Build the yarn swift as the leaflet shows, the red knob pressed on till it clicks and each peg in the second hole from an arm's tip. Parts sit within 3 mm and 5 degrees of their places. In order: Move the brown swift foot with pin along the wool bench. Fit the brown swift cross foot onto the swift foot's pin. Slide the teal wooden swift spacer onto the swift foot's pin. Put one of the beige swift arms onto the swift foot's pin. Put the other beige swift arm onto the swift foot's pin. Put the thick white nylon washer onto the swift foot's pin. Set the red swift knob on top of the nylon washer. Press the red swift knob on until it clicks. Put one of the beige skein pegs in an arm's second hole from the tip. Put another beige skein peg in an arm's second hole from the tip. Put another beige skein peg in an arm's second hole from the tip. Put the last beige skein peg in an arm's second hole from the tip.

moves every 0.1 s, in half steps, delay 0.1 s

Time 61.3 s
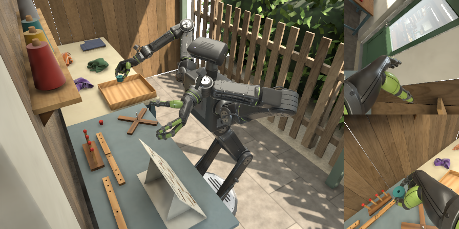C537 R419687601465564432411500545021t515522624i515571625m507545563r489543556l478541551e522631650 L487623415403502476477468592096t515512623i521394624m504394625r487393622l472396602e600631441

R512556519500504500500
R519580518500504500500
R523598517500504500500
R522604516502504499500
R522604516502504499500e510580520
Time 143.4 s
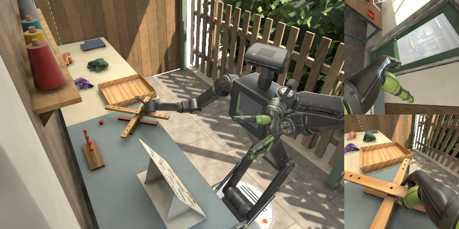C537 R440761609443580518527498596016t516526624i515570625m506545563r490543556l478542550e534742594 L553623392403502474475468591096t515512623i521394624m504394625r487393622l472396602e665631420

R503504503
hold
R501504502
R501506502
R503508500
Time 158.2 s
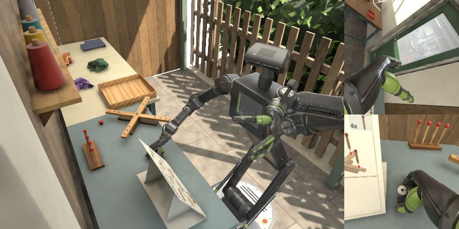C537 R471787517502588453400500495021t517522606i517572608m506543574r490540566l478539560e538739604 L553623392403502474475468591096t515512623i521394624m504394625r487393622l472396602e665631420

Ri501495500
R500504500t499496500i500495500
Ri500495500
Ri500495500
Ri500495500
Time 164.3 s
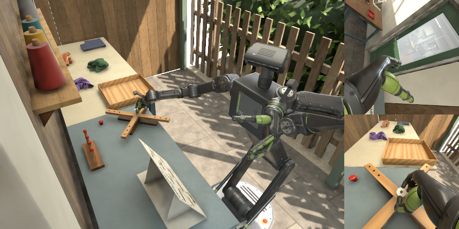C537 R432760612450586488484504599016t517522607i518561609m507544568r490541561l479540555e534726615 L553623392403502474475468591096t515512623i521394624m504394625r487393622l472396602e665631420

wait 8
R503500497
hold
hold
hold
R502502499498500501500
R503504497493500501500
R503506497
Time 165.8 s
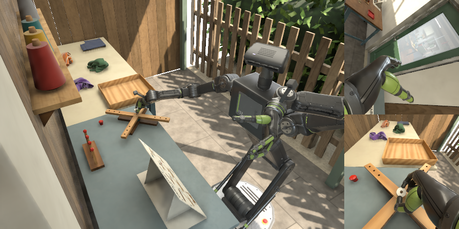C537 R433760611450586488484504599016t517522607i518561609m507544568r490541561l479540555e534726615 L553623392403502474475468591096t515512623i521394624m504394625r487393622l472396602e665631420

R504506499497500500500
R503506500
R501504502
R501504502
R501504502
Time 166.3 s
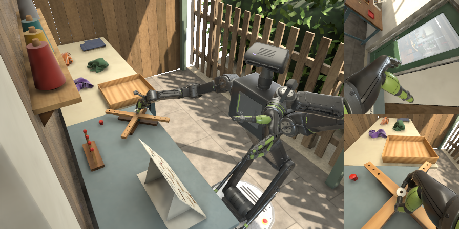C537 R433761611450585485484508598016t517522607i518561609m507544568r490541561l479540555e535727615 L553623392403502474475468591096t515512623i521394624m504394625r487393622l472396602e665631420

R503506500
R503506500
R503506500e498494504
R502508499
R502508499
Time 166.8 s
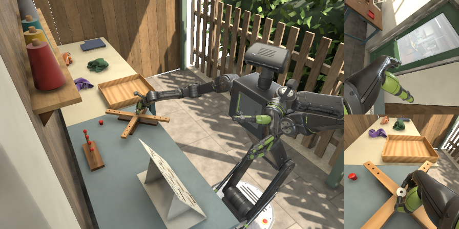C537 R433762611450585485484507598016t517522607i518561609m507544568r490541561l479540555e535727615 L553623392403502474475468591096t515512623i521394624m504394625r487393622l472396602e665631420

R502510499
R503510500
R503510500
R502510499
R502514499
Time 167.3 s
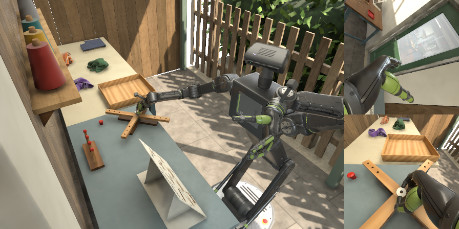C537 R433764611450585485484507598016t517522607i518561608m507544568r490541561l479540555e535727615 L553623392403502474475468591096t515512623i521394624m504394625r487393622l472396602e665631420

R503514500
R500500500t499502499
R500498500m500500499r499501499l500501499
hold
Ri501496498
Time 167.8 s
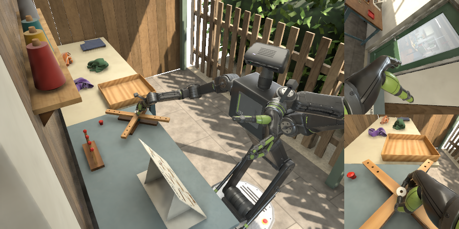C537 R432765611450585485484507598015t517522606i518561609m507544568r490541560l479540554e535728615 L553623392403502474475468591096t515512623i521394624m504394625r487393622l472396602e665631420

Rm500500499r500500499
hold
Ri500497499
R503500500m500500501
R503496500t500501500r500500501
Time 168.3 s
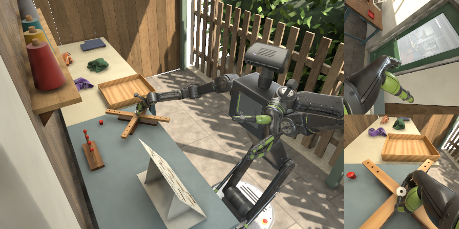C537 R433765611450585485484507598015t517522606i518561609m507544566r490541559l479541554e535728615 L553623392403502474475468591096t515512623i521394624m504394625r487393622l472396602e665631420

Rl500499501
hold
hold
hold
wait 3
R502500499504500499500
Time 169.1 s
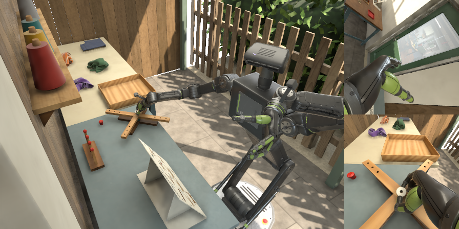C537 R433765611450585485484507598016t517522607i518562609m507544567r490541560l478540555e535728615 L553623392403502474475468591096t515512623i521394624m504394625r487393622l472396602e665631420

R502500499510500497500
R502500499512500495500
hold
R502502499
R503506500
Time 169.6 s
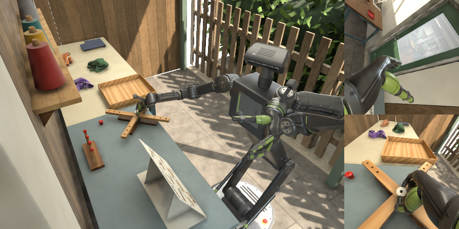C537 R433765611452587491484501599016t517522607i518562609m507544567r490541560l478540555e534727614 L553623392403502474475468591096t515512623i521394624m504394625r487393622l472396602e665631420

R503508500
R503508500
R503510500
R502512499
R500502500
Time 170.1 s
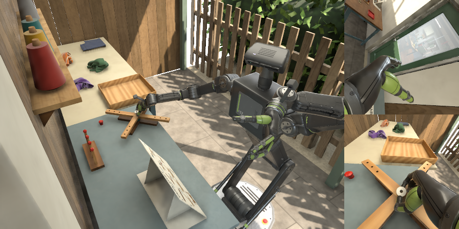C537 R433765611451587491484501599015t518522607i518561608m507544567r490541560l478540555e534728613 L553623392403502474475468591096t515512623i521394624m504394625r487393622l472396602e665631420

Rt499501499i501496498
R501498502r500500499l501501499
Rm500500499
hold
hold
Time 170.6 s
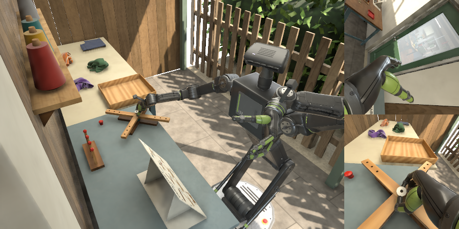C537 R433766612452587491484502599015t517522606i518561608m507544567r490541559l479541554e534728613 L553623392403502474475468591096t515512623i521394624m504394625r487393622l472396602e665631420

R502498499i500498499
R502496499m500500501l500500501
R503496500r500500501
R503498500
hold
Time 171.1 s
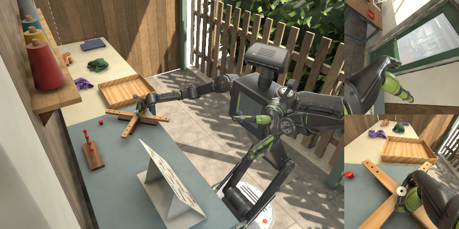C537 R433765611452587491484501599015t517522606i518561608m507544567r490541560l478541554e534728613 L553623392403502474475468591096t515512623i521394624m504394625r487393622l472396602e665631420

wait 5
R502500499500500497500
R502502499
R503504500
R503506500
R503506500
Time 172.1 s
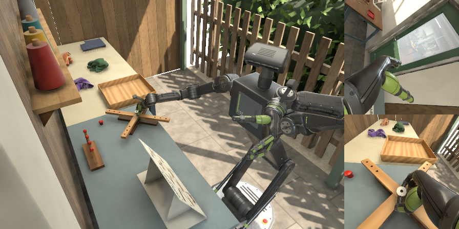C537 R433765611453588491484502599016t517522606i518561608m507544567r490541560l478541555e533728613 L553623392403502474475468591096t515512623i521394624m504394625r487393622l472396602e665631420

R502508499
R502508499
R503510500
R503512500
hold
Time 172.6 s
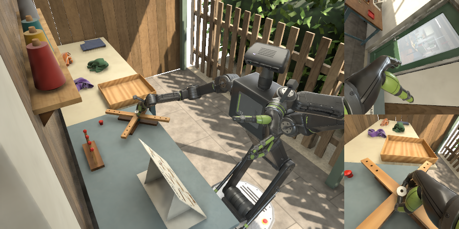C537 R433767611453588491484502599015t517523606i518561607m507544567r490541560l478541555e533728613 L553623392403502474475468591096t515512623i521394624m504394625r487393622l472396602e665631420

Rt500502500i501497499r500500499
Rt500502500i500497499m500500499l500500499
Rt500504501i500496501m500499507r500499506l500498505
Rt501504501i500501501
Rt501505501
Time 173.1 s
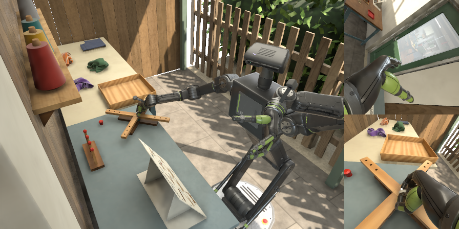C537 R433768612453588491484502599009t517526606i518557608m507543571r490540563l478539557e534728612 L553623392403502474475468591096t515512623i521394624m504394625r487393622l472396602e665631420

Rt501505500i500502500
Rt500502500i500499500
Rt500502499i500496499m500500499r500500499l501501499
Rt500503498i501495498m500500497r500500497l501500497
Rl501500497
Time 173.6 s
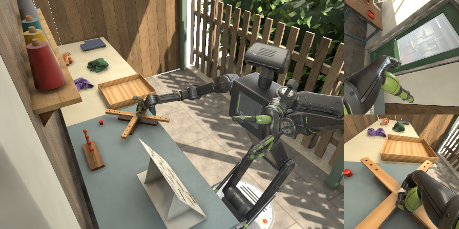C537 R433768611453588491484502599005t518530607i518558608m507543573r490540566l479539559e534728613 L553623392403502474475468591096t515512623i521394624m504394625r487393622l472396602e665631420

Rt500504498i501495498m500500497r500500497l501500497
Rm500500497r500500497l501500497
Rm500500497r500500497
Rm500500497r500500497l500500498
Rm500500497r500501497l500501498
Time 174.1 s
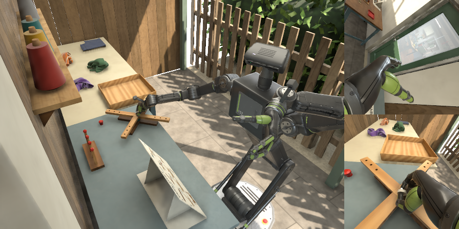C537 R433768611453588491484501599004t518532607i519558608m507543568r490540561l479539554e534728612 L553623392403502474475468591096t515512623i521394624m504394625r487393622l472396602e665631420

Rm500500497
Rm500501498l500501499
Rr499501499l500501499
Rm500501499r499501499
hold
hold
hold
Rr500501500
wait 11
Ri501494497
hold
hold
hold
hold
hold
Rt499502498
hold
hold
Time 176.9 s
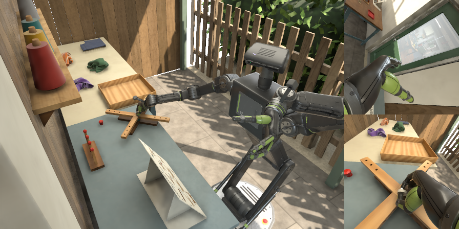C537 R433768611453588491484501599005t518532607i518558608m507545564r490543558l479541552e534728613 L553623392403502474475468591096t515512623i521394624m504394625r487393622l472396602e665631420

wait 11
Rt500502499i501496498
Rt500501500i500499500
Rt500499500i500501500
Rt500496501i500504500
Rt500494501i499507500m500500501
Rt499493499i499508499m500499505r500500502l500499502
Rt500498498m500500506r500497504l500498505
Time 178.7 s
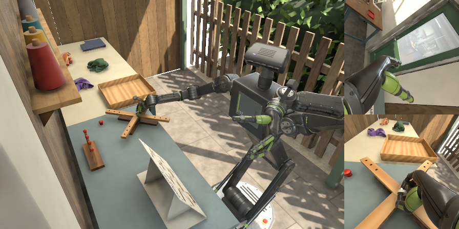C537 R433768611453588491484502599010t518528608i518562608m507545565r490543558l479541552e534728613 L553623392403502474475468591096t515512623i521394624m504394625r487393622l472396602e665631420

Rt500501499i500502500m500500506r500497504
Rm500500505r500499503l500500503
Rr500500502l500501503
R503500497r500500502l501500502
R505500496r500500502
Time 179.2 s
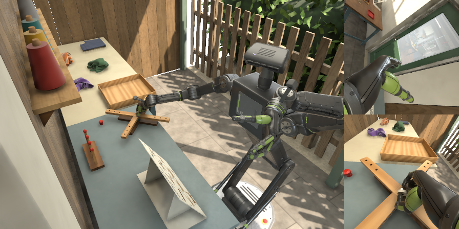C537 R433768611453588491484502599014t518526607i518567608m507544573r490540563l478539557e534728613 L553623392403502474475468591096t515512623i521394624m504394625r487393622l472396602e665631420

R506500495r500500502l501500501
R509500495r500500502l500500501
R512500498m499500501
R512500498
R510500499
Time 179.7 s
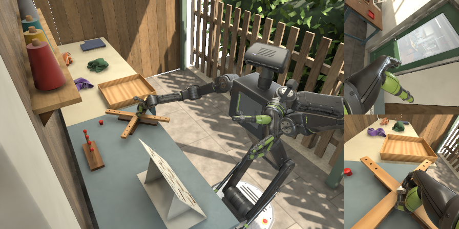C537 R434768610453588491484502599014t518527607i518567608m507544574r490540565l479539560e535729613 L553623392403502474475468591096t515512623i521394624m504394625r487393622l472396602e665631420

hold
hold
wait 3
R503500500t500505500i500495500
R506500500
Ri500495500
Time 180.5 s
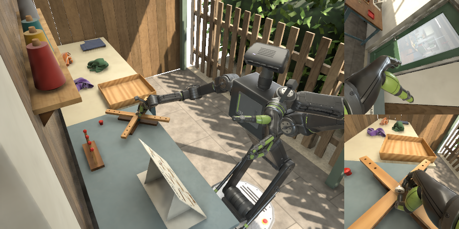C537 R435768610453588491484502599012t518528607i518566608m506544574r490540566l478539560e535729614 L553623392403502474475468591096t515512623i521394624m504394625r487393622l472396602e665631420

Rt500502499i501494499
Ri501494500
Rt500502500i501495500
Rt500503500i500495500
Rt500503500i500495500
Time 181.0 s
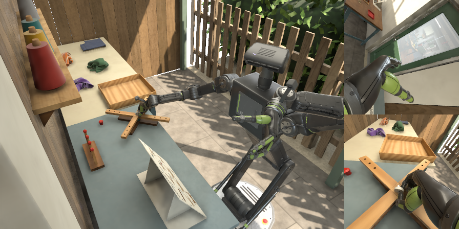C537 R436768610453588491484502599003t518533606i519558608m506544574r490540566l478539560e536729614 L553623392403502474475468591096t515512623i521394624m504394625r487393622l472396602e665631420

Rt500504500i500495500
Rt500500499i500499499
Rt500502498i501497497m500500498r500500499l500500499
Rt500504497i501495496m500500497r500500497l501500497
Rt501504498
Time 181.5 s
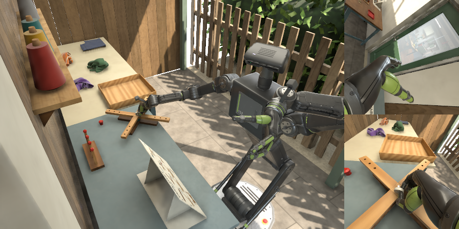C537 R436767610453588491484502599000t517534606i519555608m506544574r490540566l478539560e536729614 L553623392403502474475468591096t515512623i521394624m504394625r487393622l472396602e665631420

Rt501505498i501494497m500500497r500500497l501501497
Rm500500497r500500497l501500497
Rm500500497l500500498
Rm500500497r500500497l500500498
hold
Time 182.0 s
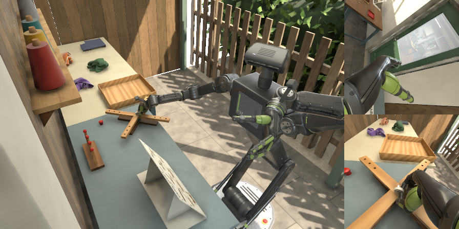C537 R436768610453588491484502599000t518535606i519554608m506544569r490540561l479540555e536729614 L553623392403502474475468591096t515512623i521394624m504394625r487393622l472396602e665631420

Rm500500497r500501497l500501498
R503494500
R503488500m500500497l500501498
R502484499
R503482497m500501498r500501499
R503472495
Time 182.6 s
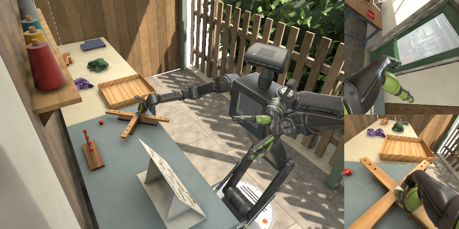C537 R436765610453588491484502599000t518535606i519554608m506544564r490541557l478541552e536728615 L553623392403502474475468591096t515512623i521394624m504394625r487393622l472396602e665631420

R507464489
R517464467494500500500r499501499l500501499
R529472441487500498500
R539486422483500499500e504512492
R546498412480500498500e505518488
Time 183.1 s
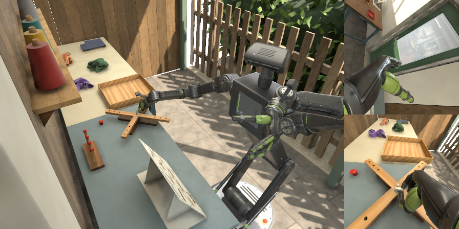C537 R440757603454588487484506599000t518535606i519554608m506545563r490542556l478542551e536728615 L553623392403502474475468591096t515512623i521394624m504394625r487393622l472396602e665631420

R548506408481500495500
R546514409481500495500
R536538428485500497500
R526566450489500499500
R515584474493500498500e524526488
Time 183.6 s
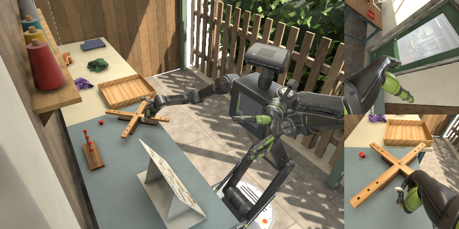C537 R452760579456585473485523596000t518535606i519554608m506545563r490542556l478542551e538736609 L553623392403502474475468591096t515512623i521394624m504394625r487393622l472396602e665631420

R508592494e522520492
R504578502e518518493
R503556500e513512494
R501530502
hold
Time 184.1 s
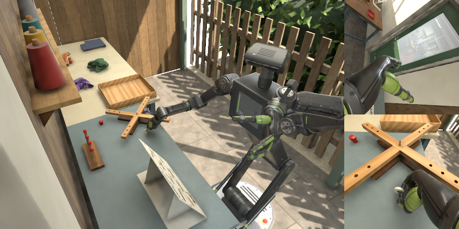C537 R453779576457585470485526595000t518535606i519554608m506545563r490542556l478542551e543742606 L553623392403502474475468591096t515512623i521394624m504394625r487393622l472396602e665631420

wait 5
R500500500
hold
hold
R501502502
hold
hold
R501506502
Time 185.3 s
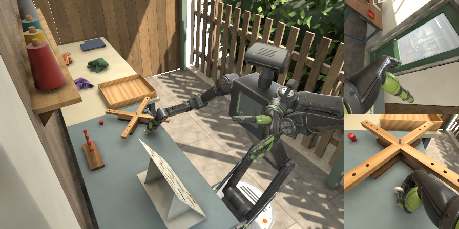C537 R453782576457585470485526595000t518535606i519554608m506545563r490542556l478542551e543742606 L553623392403502474475468591096t515512623i521394624m504394625r487393622l472396602e665631420

R503508500
R502508499
R502506499
R500506500
R501508502
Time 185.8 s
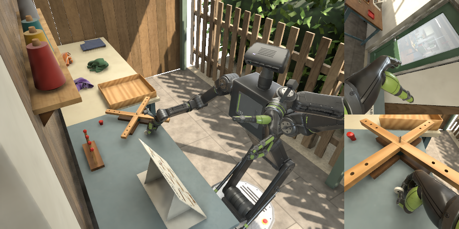C537 R453783576457585470485526595000t518535606i519554608m506545563r490542556l478542551e544742605 L553623392403502474475468591096t515512623i521394624m504394625r487393622l472396602e665631420

R503508500
R503506500
R500500500
R500500500
hold
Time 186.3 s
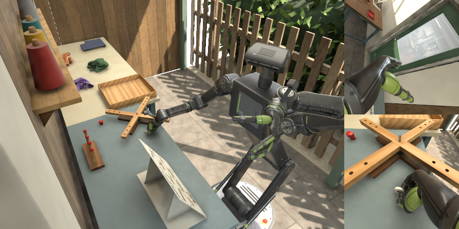C537 R453784576457585470485526595000t518535606i519554608m506545563r490542556l478542551e544742605 L553623392403502474475468591096t515512623i521394624m504394625r487393622l472396602e665631420

hold
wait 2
Rt500503499i501497498r500501500
Rt500501500i500499500r500501500
Rt500498500i500502500r500499500
Rt500496500i499504500r500499500
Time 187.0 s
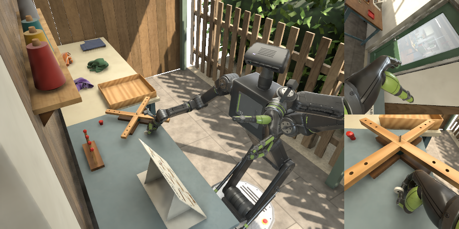C537 R453784576457585470485526595000t518535606i519554608m506545563r490543556l478542551e544742605 L553623392403502474475468591096t515512623i521394624m504394625r487393622l472396602e665631420

Rt499490500i498512499m500499502r500499502l500499501
Rt498485500i497520499m500499506r500500504l500498504
Rt499488502m500498507r500501505l501497504
Rt499493500i499509500m500499507r500499506l501499505
Rt500498500m500500505r500500504
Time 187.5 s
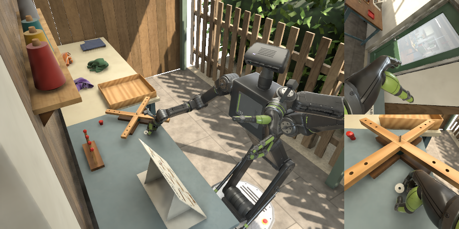C537 R453784576457585470485526595023t516520606i517573607m506543568r490542560l478540554e544742605 L553623392403502474475468591096t515512623i521394624m504394625r487393622l472396602e665631420

Rm500501504l500500503
Rr500500502
R501502502r500499503l500500502
R503502503r500500502
R501500504501500502500r500499501l501500501
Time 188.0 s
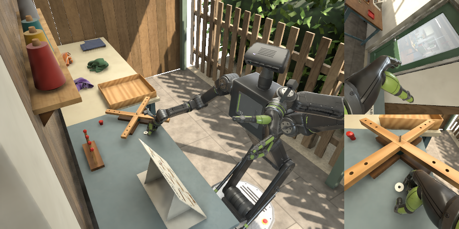C537 R453784576457585470485526595026t516518606i516575607m506544574r490541565l478539558e544742605 L553623392403502474475468591096t515512623i521394624m504394625r487393622l472396602e665631420

R500500506504500502500
R500500506506500500500
R500500506508500501500
R500498506508500501500
R502498506508500501500
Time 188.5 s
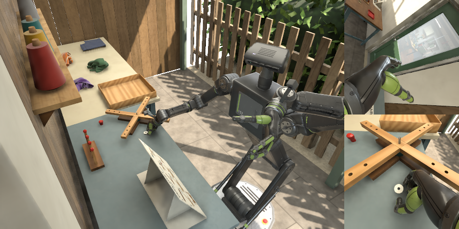C537 R453784578456586474485521596026t516518606i516575608m506544574r490540566l479539559e544742605 L553623392403502474475468591096t515512623i521394624m504394625r487393622l472396602e665631420

R502500506510500502500
R501500504510500502500
R501496504511500501500
R503490503511500501500
R504476502515500503500
